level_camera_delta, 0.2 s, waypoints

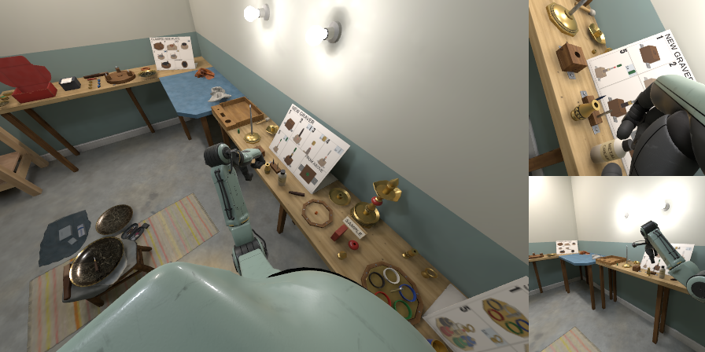R -40 605 526, 33 94 -3, 40 -11 91, 20, tips 22 26 129, 23 79 131, 7 52 89, -13 48 79. Base. Head 41 50. Camera 770, 0 77 64, 100 0 0

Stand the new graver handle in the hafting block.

R551509494499502492496t500505500i500500500m500500500
